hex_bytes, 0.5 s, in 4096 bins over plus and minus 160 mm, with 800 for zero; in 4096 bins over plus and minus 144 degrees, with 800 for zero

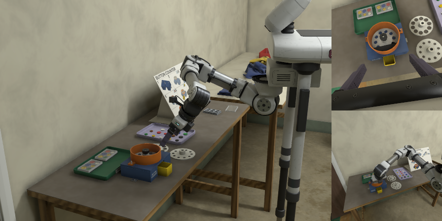R 2 615 1458, -50 83 26, 45 -1 89, 110. Base. Camera 781, -1 32 95, 100 3 0

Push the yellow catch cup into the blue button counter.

done
